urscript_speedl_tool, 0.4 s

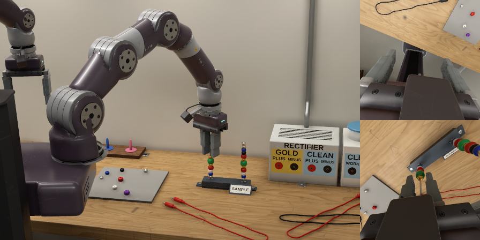R 70 708 1656, 0 100 0, 74 0 -67, 25. L -436 507 1587, 0 100 0, 100 0 -1, 94. Base. Camera 823, -1 34 94, 100 3 0

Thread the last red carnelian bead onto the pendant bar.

speedl(in_tool([-0.042, -0.062, -0.147, 0.00, 0.00, -0.16]), a=5) # right
rq_move(187) # right
speedl(in_tool([-0.001, 0.000, 0.000, 0.00, 0.00, 0.00]), a=5) # left
rq_move(0) # left
set_base([0.000, 0.000, 0.000])
